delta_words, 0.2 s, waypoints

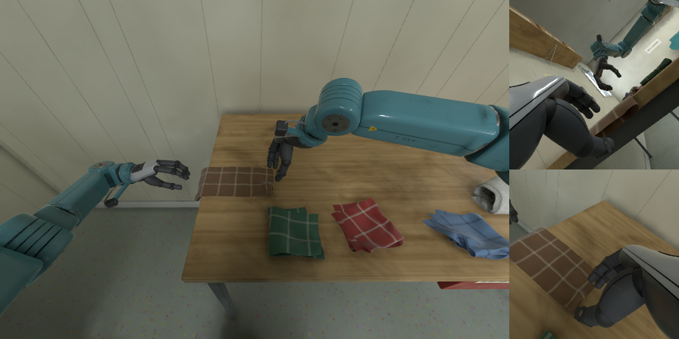R 54 337 337, -25 94 -22, -17 18 97, 44, tips 15 17 124, 21 76 125, 4 76 126. L -228 426 375, 82 57 4, -57 82 -3, 45, tips 15 -17 124, 21 -77 126, 4 -77 126. Base. Head 0 45. Camera 1227, 0 71 71, 100 0 0

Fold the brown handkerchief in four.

R left 60 down 13 away 2 tipnear 9 ccw 6 tipleft 12 close 1t500500500i500500500m500500500 L right 0 tipaway 0 close 1t500500500i500500500m500500500 B500500500 E499501
